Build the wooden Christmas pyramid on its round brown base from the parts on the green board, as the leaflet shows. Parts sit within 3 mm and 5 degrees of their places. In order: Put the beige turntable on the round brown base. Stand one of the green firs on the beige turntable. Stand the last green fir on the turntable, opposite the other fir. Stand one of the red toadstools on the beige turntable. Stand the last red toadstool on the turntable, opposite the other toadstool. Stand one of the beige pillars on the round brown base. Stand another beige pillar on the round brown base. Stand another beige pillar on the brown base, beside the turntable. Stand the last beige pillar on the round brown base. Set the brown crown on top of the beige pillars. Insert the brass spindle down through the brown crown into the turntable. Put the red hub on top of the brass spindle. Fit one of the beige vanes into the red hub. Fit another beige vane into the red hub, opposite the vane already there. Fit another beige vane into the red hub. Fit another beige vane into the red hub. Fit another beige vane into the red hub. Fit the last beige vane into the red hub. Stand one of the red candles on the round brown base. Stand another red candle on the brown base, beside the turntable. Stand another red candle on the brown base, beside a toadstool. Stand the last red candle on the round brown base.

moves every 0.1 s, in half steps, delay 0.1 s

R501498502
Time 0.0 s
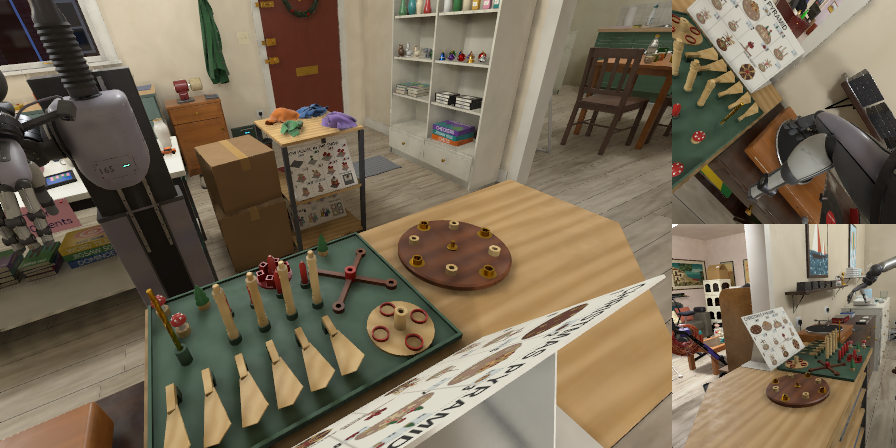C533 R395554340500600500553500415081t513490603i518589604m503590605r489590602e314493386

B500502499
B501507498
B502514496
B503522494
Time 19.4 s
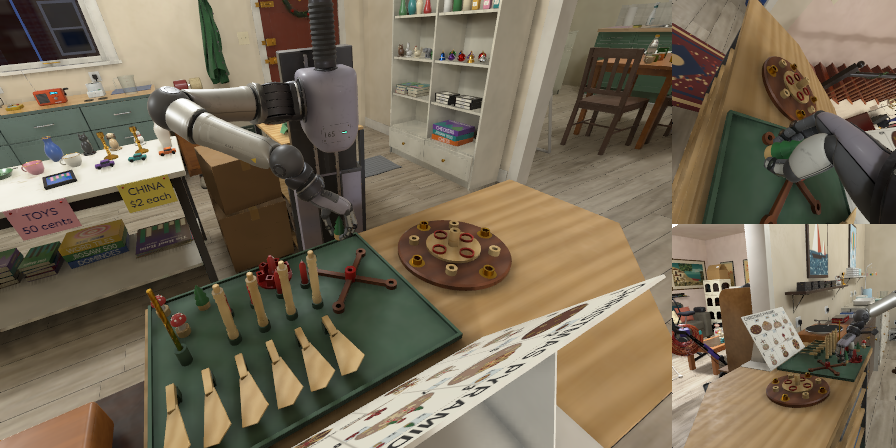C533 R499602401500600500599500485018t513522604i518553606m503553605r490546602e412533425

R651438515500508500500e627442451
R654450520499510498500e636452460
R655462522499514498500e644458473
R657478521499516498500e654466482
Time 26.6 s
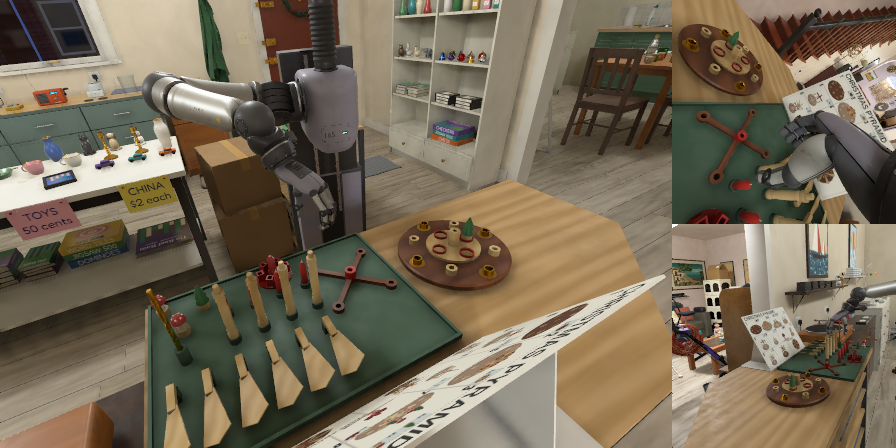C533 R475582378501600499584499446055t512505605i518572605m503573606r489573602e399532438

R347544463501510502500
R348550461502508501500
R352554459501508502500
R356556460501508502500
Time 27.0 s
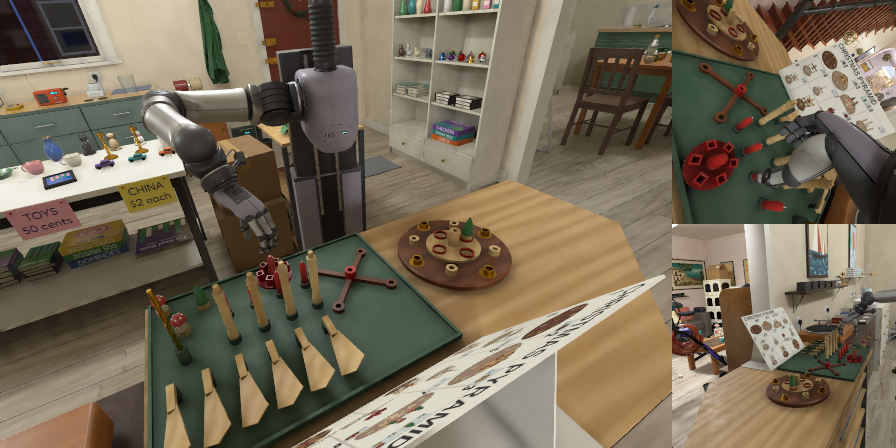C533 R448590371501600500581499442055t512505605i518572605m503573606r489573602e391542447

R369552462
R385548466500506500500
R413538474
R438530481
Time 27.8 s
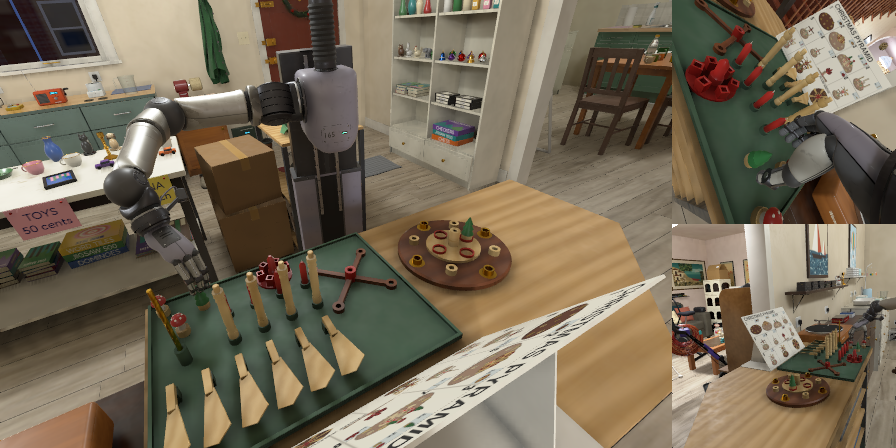C533 R422603363501600500579499438055t512505605i518572605m503573606r489573602e390545448

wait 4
R504498501
hold
hold
hold
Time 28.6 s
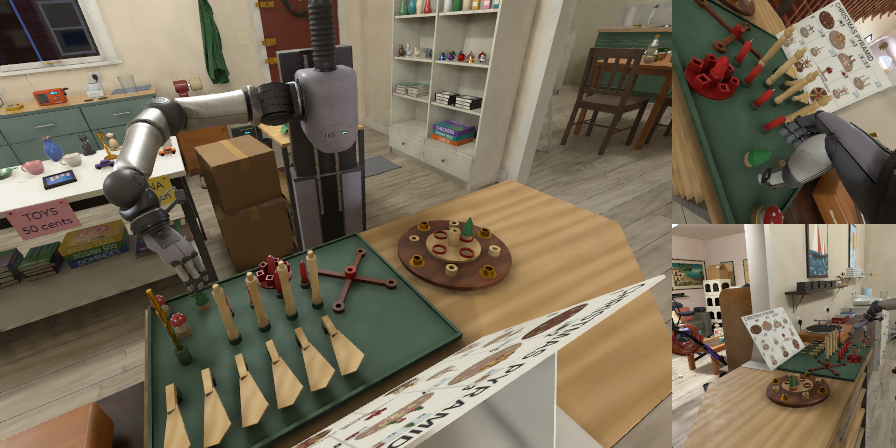C533 R422603363500600500579499438055t512505605i518572605m503573606r489573602e390545447

R502516499501500502500t501502500i500496500m500496500r500496500
R502536499t501503500m500495500r500495500
R502554499i500495500m500495500r500495500
R502558499t500503500i500495500m500494500r500495500
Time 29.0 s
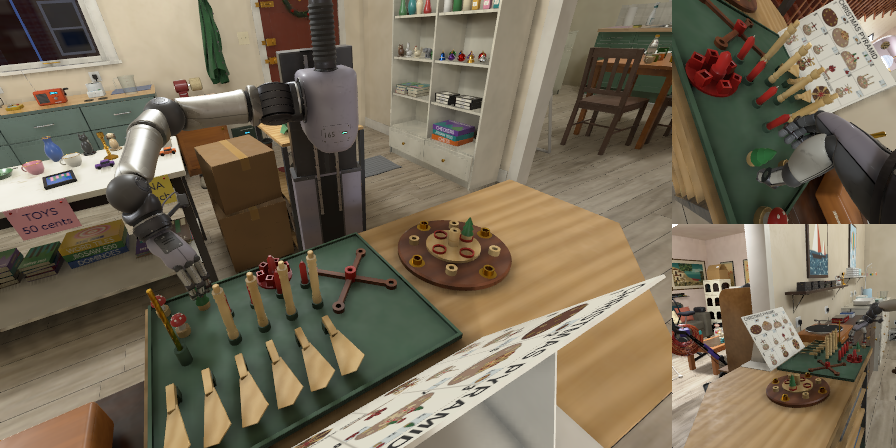C533 R422608363500600500579500438048t513507605i518569605m503568606r489569602e391545446

R501550502t500503500i500495500m500494500r500495500
R501540502t500503500i500495500m500494500r500495500
R501528502t500504500i500495500m500494500r500495500
R502516501t500504500i500494500m500494500r500495500
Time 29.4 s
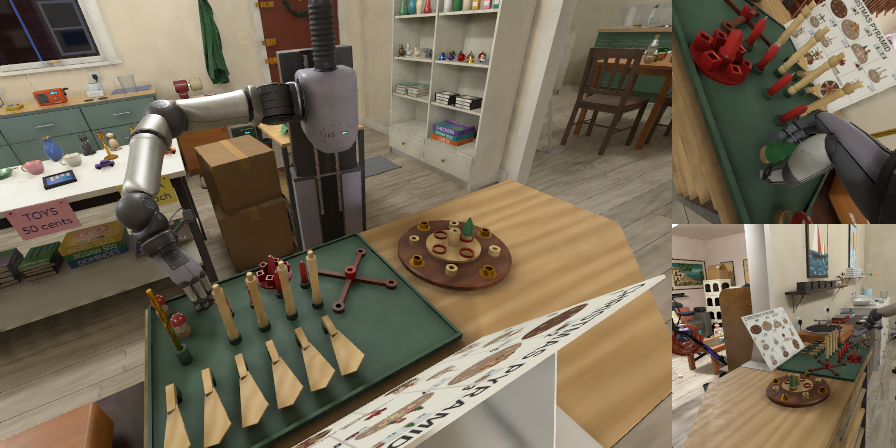C533 R422616363500600500579500438039t513511605i518563606m503561606r490563602e392546444

R502508501t500504500i500494500m500494500r500495500
Rt500505500i500494500m500494500r500495500
Rt500505500i500494500m500494500r500495500
Rt500506500i500494500m500494500r500495500
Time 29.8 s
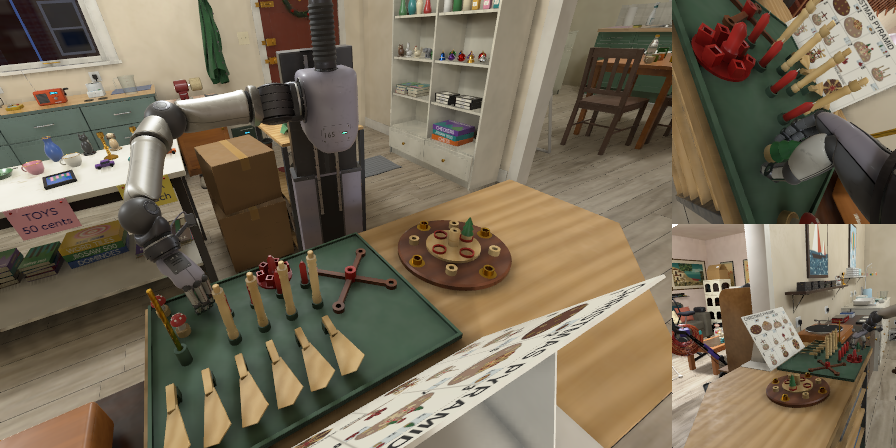C533 R422617363500600500579500438026t513516605i518555606m503554606r490557602e392546444

Rt500506500i500494500m500494500r500495500
Rt500506500i500494500m500494500r500495500
Rt500503499i500498499m500498499r500493500
R501494502t500507498i500497498m501498498r500492500
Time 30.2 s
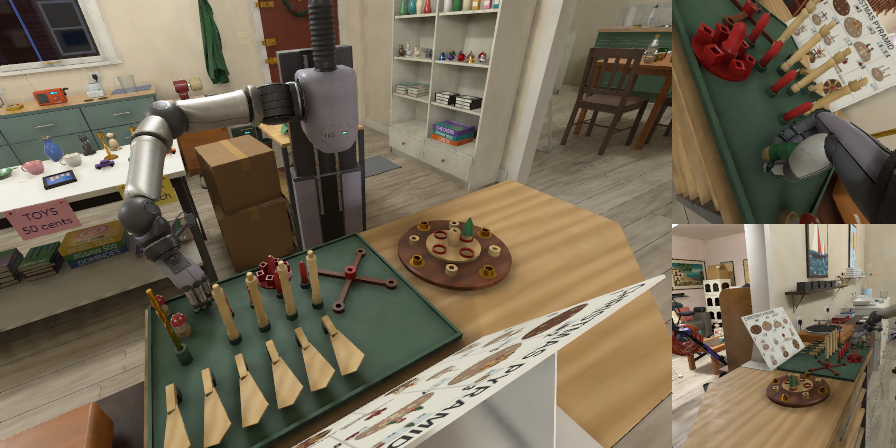C533 R422617363500600500579500438019t513519605i518551606m503549606r489551602e392546444

R501482502t500509498i499497498
R503466503i499496499m501497499r500496500
R513450509m500496499r500498500
R528436517i500495499
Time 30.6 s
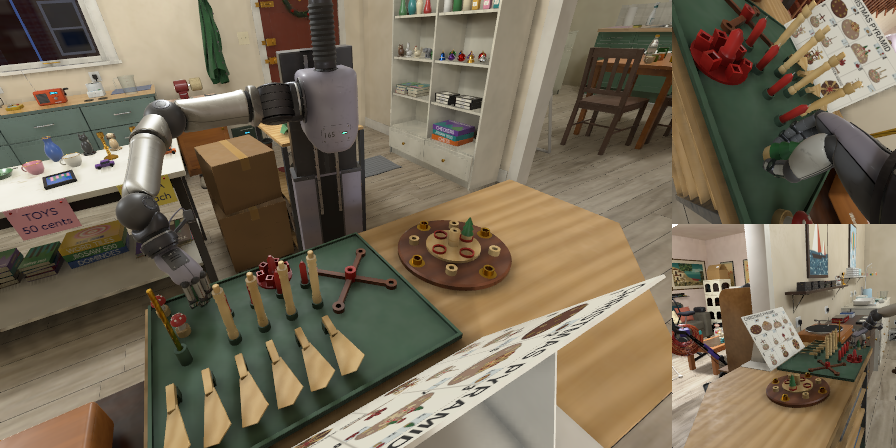C533 R423612363500600500579500438018t513520605i517552606m504550606r489544602e391545445

R556422527500502500500
R586414534
R618418537500504500500e494494508
R639434537
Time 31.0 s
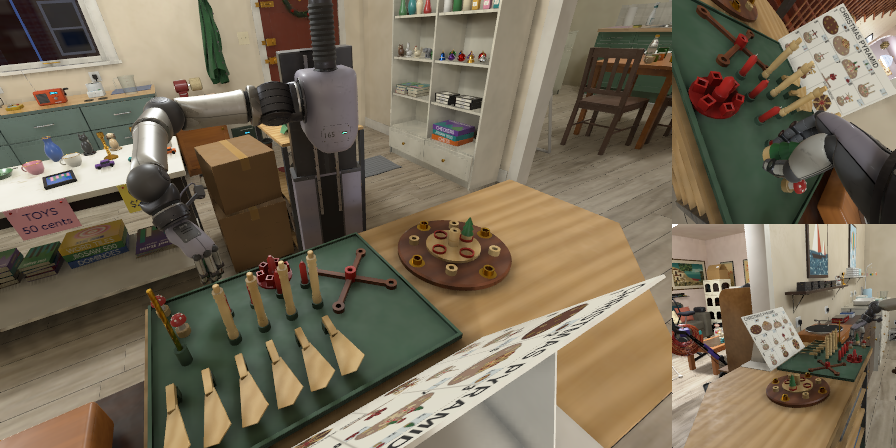C533 R435599368500600500578500437018t513520605i518551606m503550606r489544602e389545449

R657456534500504500500
R664476530
R666494529502504499500
R666506529501504498500e567448425
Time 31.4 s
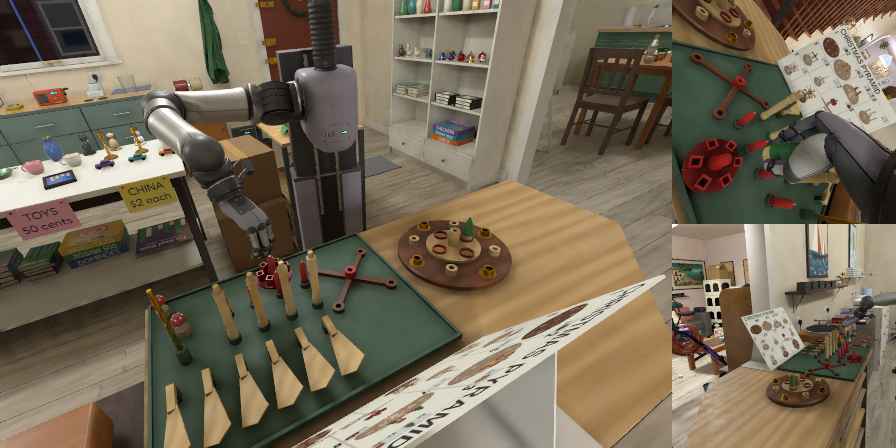C533 R463593374499600500577501436018t513520605i518551606m503550606r489544602e395538441

R666514531501506498500e582450421
R666520531499506498500e598456418
R666524531e613462418
R665526533499504498500e625474422
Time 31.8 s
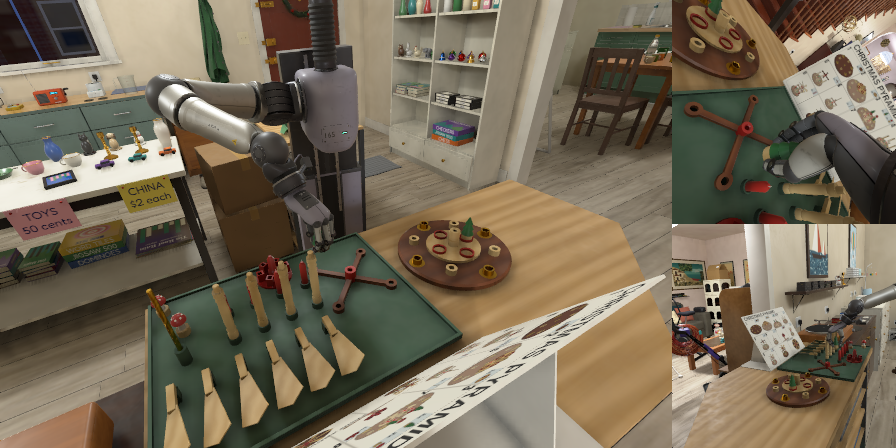C533 R491596378499600500575501434018t513520605i518551606m503550606r489544602e411529427

R665528533e633486430
R664528536499504498500e639498441
R664530538e644508452
R660530539e644516464
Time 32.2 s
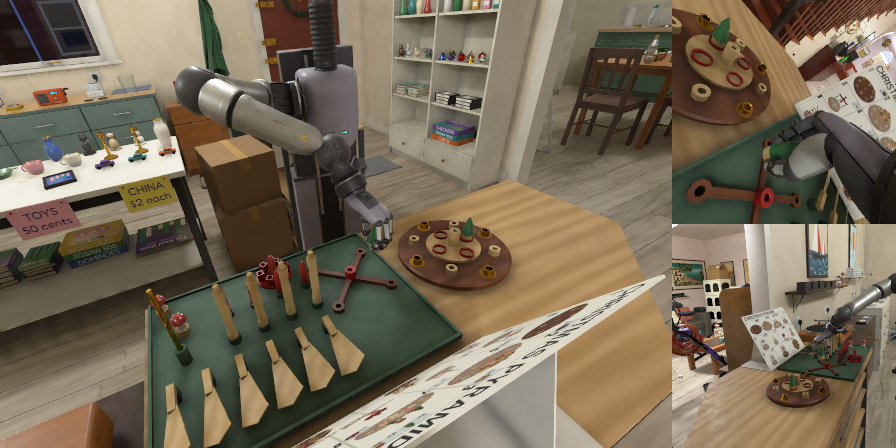C533 R520602384499600500574501432018t513520605i518551606m503550606r489544602e435528416

R647526537e633524476
R629524534
R598518527
R572516522
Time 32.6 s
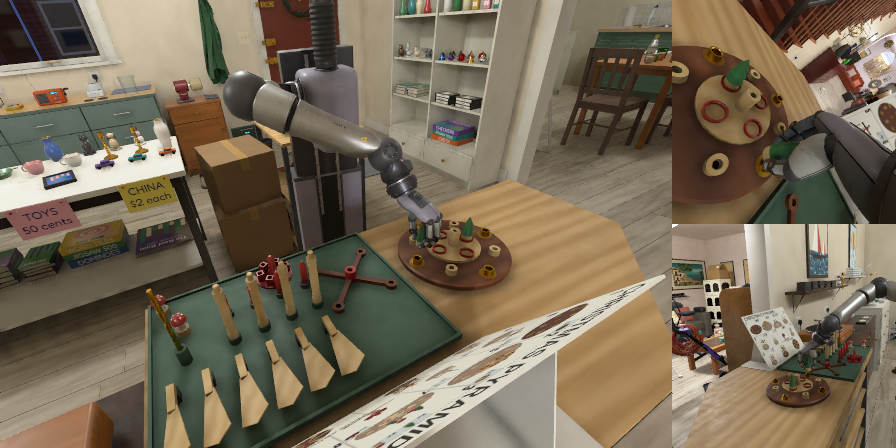C533 R543606390499600500573501432018t513520605i518551606m503550606r489544602e457531412

R544510514
R528508508
R514506504
hold
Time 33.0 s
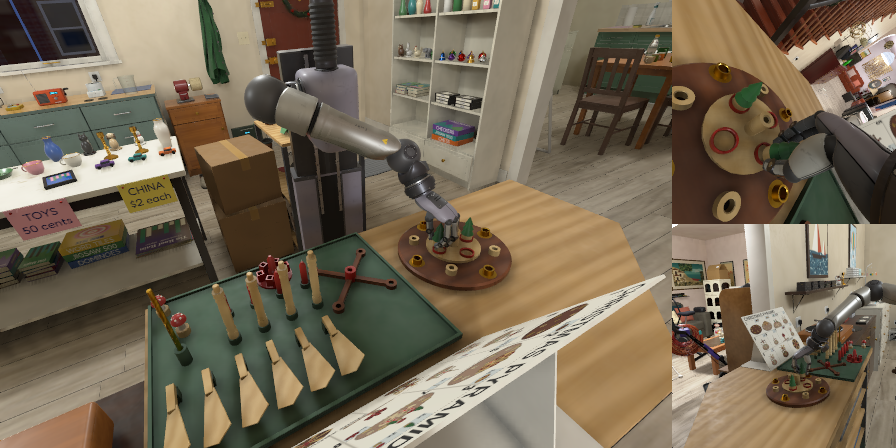C533 R549608392500600500573500432018t513520605i518551606m503550606r489544602e463533413

hold
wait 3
R498498501
hold
hold
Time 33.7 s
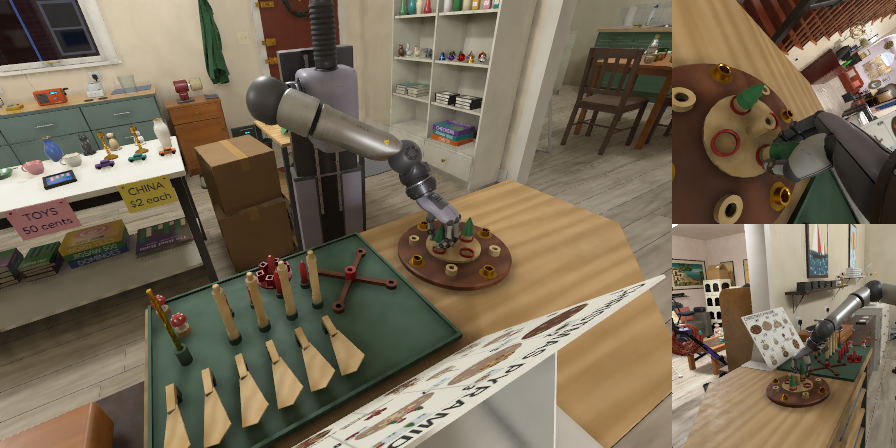C533 R549608392500600500573500432018t513520605i518551606m503550606r489544602e463533413

Rt501508499
hold
hold
R502500501498500501500
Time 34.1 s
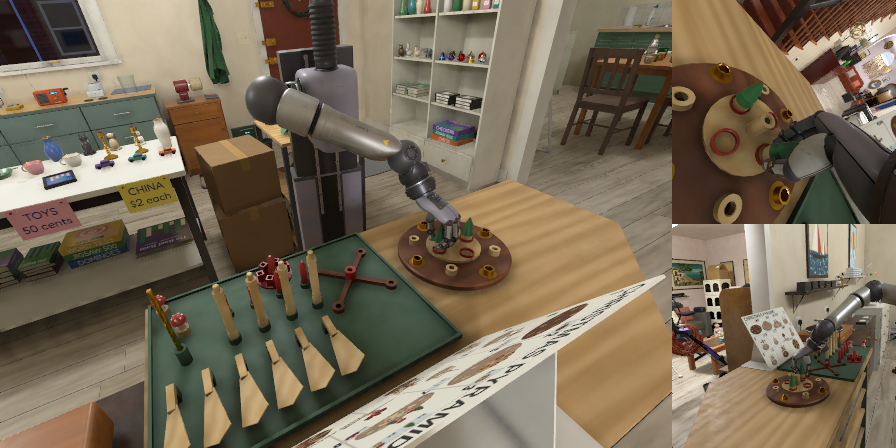C533 R549608392500600500573500432018t513520605i518551606m503550606r489544602e463533413

R506502500
R506502500496500501500
R504504501
R500504500
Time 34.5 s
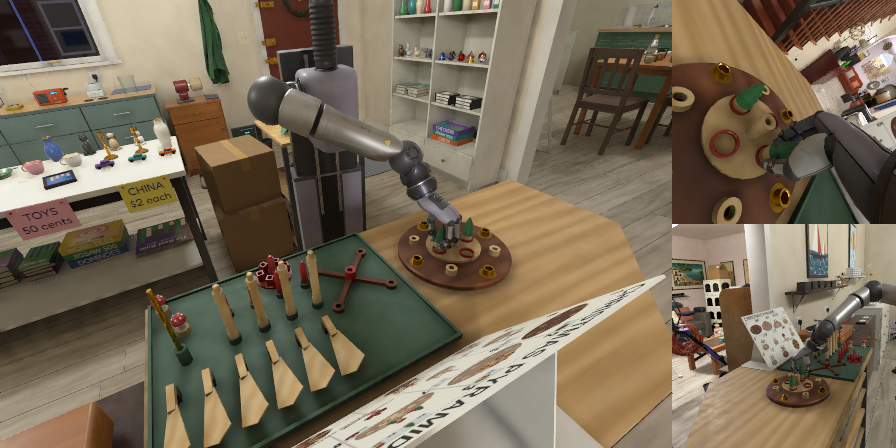C533 R550609392499600499573499432018t513520605i518551606m503550606r489544602e464533413

R500508500500500500500
R501508502
R501510502
R501508502
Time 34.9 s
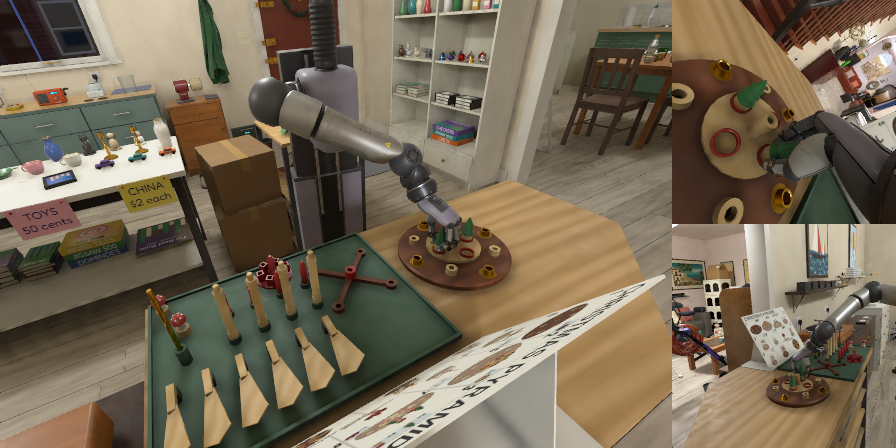C533 R550611391499600499573499432018t513520605i518551606m503550606r489544602e465534413

R501506502
hold
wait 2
Rt501506499i500497499m500497499
Rt500502500i500499500m500499500
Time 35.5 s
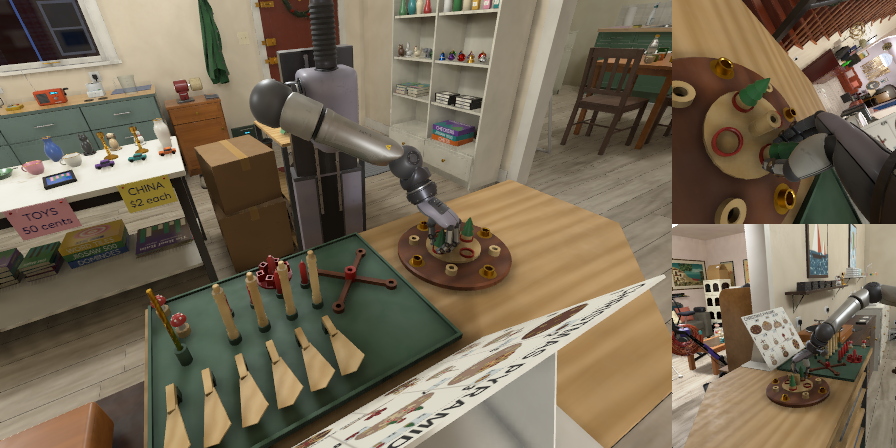C533 R550611392499600499573499432018t513520605i518551606m503550606r489544602e465535413

Rt500499500i500501500m500501500r500501500
Rt500498500i500502500m500502500r500503500
Rt500497500i500503500m500504500r500504500
Rt500496500i500504500m500505500r500505500
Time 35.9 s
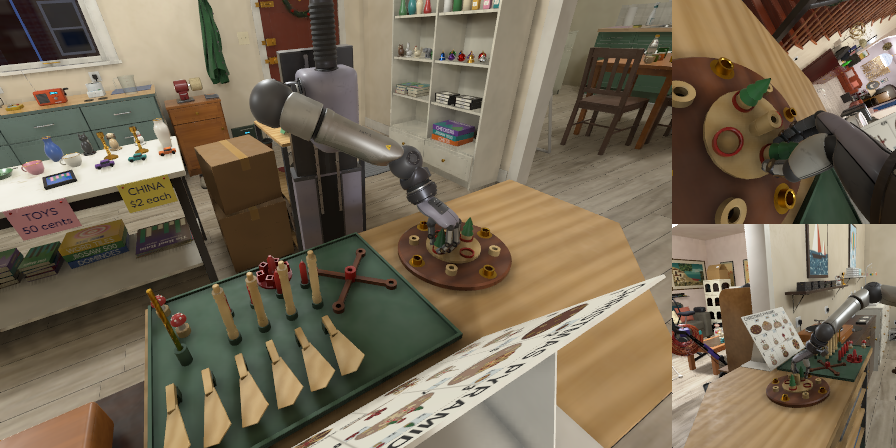C533 R550611392499600499573500432022t513518605i518553606m503551606r489545602e465535413

Rt500490499i500513500m500517499r500517500
Rt500486499i500518500m500520499r500522500
Rt500491499
Rr500512500
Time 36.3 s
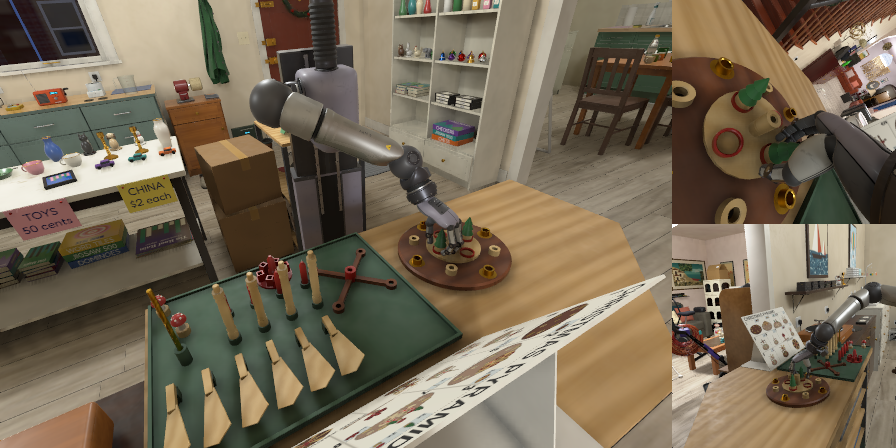C533 R550611392499600499573500432048t513507605i518568606m503569605r489564603e465535413

Rm500502500r500507500
Rt499501500
R501496502
R501482502
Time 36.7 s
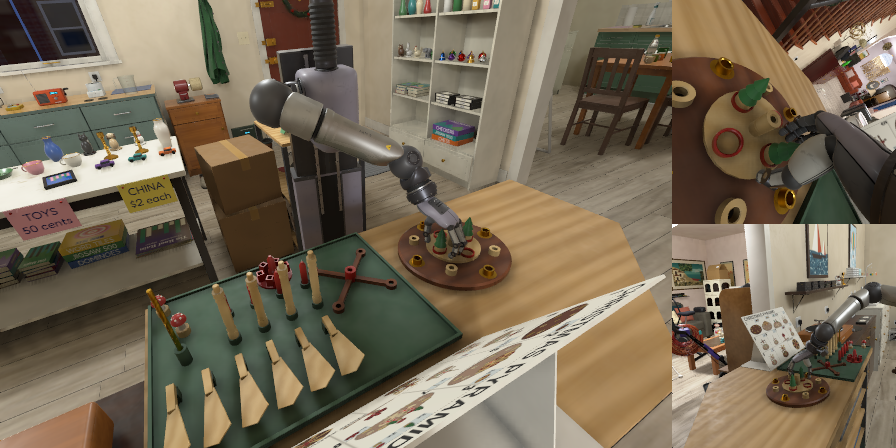C533 R550611392499600499573500432055t513506604i518572606m503573605r489573603e465535413

R501464502
R501442502e487472504
R501430502e485466507
R496438499e483472505
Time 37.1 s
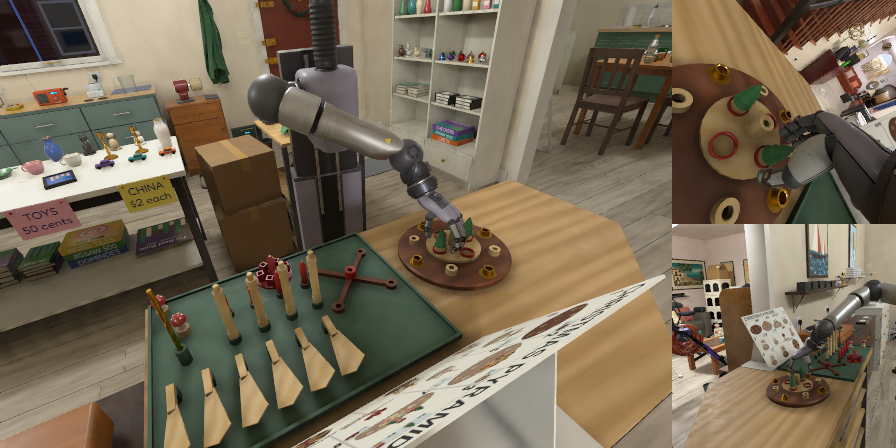C533 R550605392500600499573499432054t512506604i518572606m503573605r489573603e463531413

R486452496
R465462488
R441464476
R410460465
